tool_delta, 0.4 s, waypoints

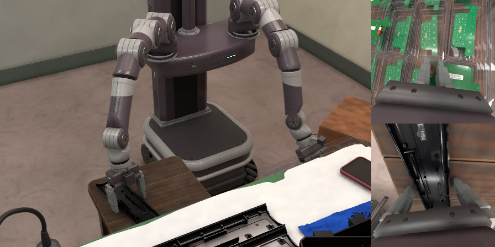R -201 1107 1233, 11 98 -14, 77 0 64, 94. L 472 1195 1458, 45 79 -42, -86 26 -44, 18. Camera 1547, -1 55 83, 100 2 0

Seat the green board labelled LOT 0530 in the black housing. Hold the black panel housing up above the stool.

R500500502500500500500 L500500500
